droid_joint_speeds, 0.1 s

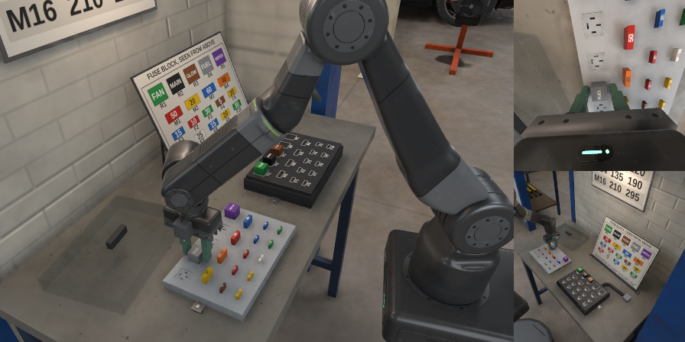R joints -17 46 86 0 49 -62, 570 88 18, 0 0 -100, -98 18 -1, 40. Torso joints 500. Base. Camera 279 631 653, 23 -79 -58, -96 -27 -1

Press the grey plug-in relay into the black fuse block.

[0.00, 0.00, -0.01, 0.00, 0.02, 0.00, 1.00, 0.000, 0.000, 0.000, 0.00]
